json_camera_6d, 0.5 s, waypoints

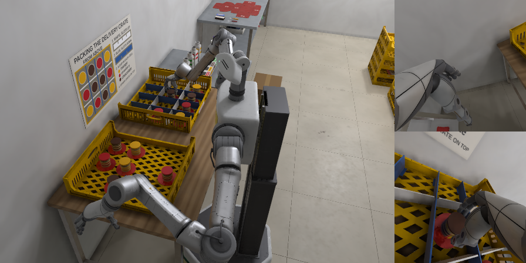R -180 -280 2235, -3 77 63, -71 -46 53, 62, tips 12 10 134, 26 89 136, 7 88 135, -11 46 61. L -349 336 1160, -2 78 63, 100 -2 6, 104, tips 9 10 133, 25 -112 135, 6 -113 135, -11 -113 131. Base. Camera 2032, 2 -78 -63
{"right": {"position": [-0.180, -0.280, 2.235], "rotation": [-0.701, 0.436, -0.564, -0.713, -0.458, 0.531], "gripper": 0.062, "thumb": [0.012, 0.010, 0.134], "index": [0.026, 0.089, 0.136], "middle": [0.007, 0.088, 0.135], "ring": [-0.011, 0.046, 0.061]}, "left": {"position": [-0.349, 0.336, 1.160], "rotation": [-0.061, -0.630, 0.774, 0.998, -0.021, 0.061], "gripper": 0.104, "thumb": [0.009, 0.010, 0.133], "index": [0.025, -0.112, 0.135], "middle": [0.006, -0.113, 0.135], "ring": [-0.011, -0.113, 0.131]}, "base": [0.000, 0.000, 0.000]}

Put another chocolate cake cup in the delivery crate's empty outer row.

{"right": {"position": [-0.204, -0.305, 2.148], "rotation": [-0.695, 0.439, -0.570, -0.718, -0.450, 0.530], "gripper": 0.080, "thumb": [0.011, 0.002, 0.134], "index": [0.026, 0.099, 0.136], "middle": [0.007, 0.099, 0.135], "ring": [-0.011, 0.043, 0.071]}, "left": {"position": [-0.349, 0.336, 1.160], "rotation": [-0.060, -0.628, 0.776, 0.998, -0.019, 0.062], "gripper": 0.104, "thumb": [0.009, 0.010, 0.133], "index": [0.025, -0.112, 0.135], "middle": [0.006, -0.113, 0.135], "ring": [-0.011, -0.113, 0.131]}, "base": [0.000, 0.000, 0.001]}
